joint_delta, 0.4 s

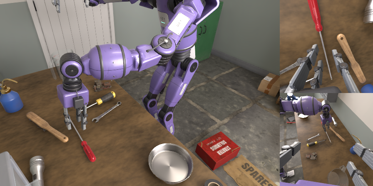R joints 70 65 -15 113 -83 76 -2, 564 -83 401, 35 69 -64, 88 -48 -4, 128. L joints 76 43 -36 51 -122 86 -74, 749 282 63, 15 -1 -99, 99 1 15, 36. Torso joints 500. Camera 845 865 612, -46 -65 -60, -82 57 0

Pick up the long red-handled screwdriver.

R499500500499501500498500 L503495495483495487491500
